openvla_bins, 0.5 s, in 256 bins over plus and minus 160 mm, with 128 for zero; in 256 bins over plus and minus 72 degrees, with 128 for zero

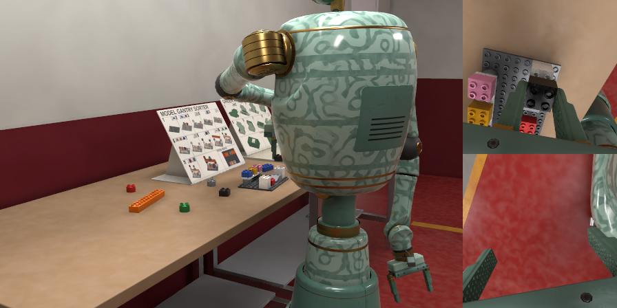R 607 464 1601, 25 97 2, -96 25 -15, 110. L 181 9 1806, 0 98 18, 91 7 -40, 30. Base. Camera 1301, -1 -98 -19

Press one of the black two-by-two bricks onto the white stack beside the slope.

128 128 128 128 128 128 255 128 142 131 128 128 128 43 128 128 128
